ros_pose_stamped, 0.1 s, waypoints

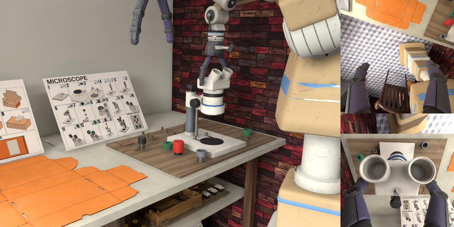R 412 -258 272, 0 0 -100, 36 93 0, 117, tips 0 -67 146, 0 66 147. L 351 291 438, 0 0 -100, 0 -100 0, 126, tips 0 75 146, 0 -74 147. Base. Camera -30 933 452, 45 -86 -24, -88 -47 1
right_pose: {position: {x: 0.4120, y: -0.2579, z: 0.2715}, orientation: {x: 0.182, y: 0.983, z: 0.000, w: 0.002}}
right_gripper: {position: 0.1165}
right_thumb: {thumb_x: 0.0000, thumb_y: -0.0668, thumb_z: 0.1462}
right_index: {index_x: 0.0000, index_y: 0.0663, index_z: 0.1470}
left_pose: {position: {x: 0.3505, y: 0.2909, z: 0.4379}, orientation: {x: -1.000, y: 0.000, z: 0.001, w: 0.000}}
left_gripper: {position: 0.1261}
left_thumb: {thumb_x: 0.0000, thumb_y: 0.0746, thumb_z: 0.1460}
left_index: {index_x: 0.0000, index_y: -0.0741, index_z: 0.1465}
base: {forward: 0.0000, left: 0.0000, turn_left: 0.000}

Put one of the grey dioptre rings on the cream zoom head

right_pose: {position: {x: 0.4120, y: -0.2580, z: 0.2956}, orientation: {x: 0.188, y: 0.982, z: 0.000, w: 0.000}}
right_gripper: {position: 0.1160}
right_thumb: {thumb_x: 0.0000, thumb_y: -0.0667, thumb_z: 0.1463}
right_index: {index_x: 0.0000, index_y: 0.0665, index_z: 0.1471}
left_pose: {position: {x: 0.3502, y: 0.2903, z: 0.4382}, orientation: {x: -1.000, y: 0.000, z: 0.000, w: 0.000}}
base: {forward: -0.0004, left: 0.0002, turn_left: 0.000}
